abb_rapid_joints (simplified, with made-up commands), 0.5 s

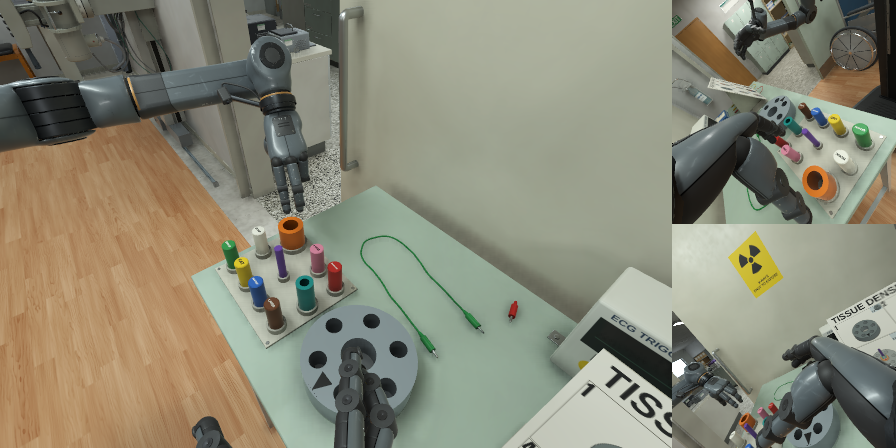R joints -5 36 4 120 -92 44 -151, 491 -121 280, 11 95 -29, 99 -9 11, 96, tips 17 -13 122, 29 106 123, 6 107 125, -18 107 121. L joints 55 54 -40 47 -74 94 83, 615 300 166, 1 0 -100, 10 100 0, 96, tips 17 13 122, 29 -106 123, 6 -107 125, -13 -40 67. Torso joints 715. Base. Camera 489 -230 554, 29 68 -67, 91 -41 -2
T_ROB_R: MoveAbsJ [-5.4,35.8,4.1,120.2,-91.9,44.1,-150.5], v10, fine, tool0;
T_ROB_R: g_MoveTo 96.0;
T_ROB_R: Set_thumb [16.8,-12.7,121.9];
T_ROB_R: Set_index [29.1,106.0,123.5];
T_ROB_R: Set_middle [5.6,107.0,124.6];
T_ROB_R: Set_ring [-18.0,106.8,121.1];
T_ROB_L: MoveAbsJ [54.5,54.4,-39.9,47.0,-73.7,93.7,82.8], v10, fine, tool0;
T_ROB_L: g_MoveTo 96.0;
T_ROB_L: Set_thumb [16.8,13.0,121.8];
T_ROB_L: Set_index [29.1,-106.0,123.5];
T_ROB_L: Set_middle [5.6,-106.9,124.6];
T_ROB_L: Set_ring [-13.1,-40.4,66.9];
Set_torso [715.4];
Set_base [0.0,0.0,0.0];

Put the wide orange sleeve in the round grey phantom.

T_ROB_L: MoveAbsJ [53.1,52.9,-40.9,45.1,-74.1,92.0,80.5], v60, fine, tool0;
T_ROB_L: g_MoveTo 76.9;
T_ROB_L: Set_thumb [16.9,2.2,123.9];
T_ROB_L: Set_index [27.8,-92.5,124.7];
T_ROB_L: Set_middle [5.6,-92.6,124.6];
T_ROB_L: Set_ring [-12.9,-40.3,67.5];
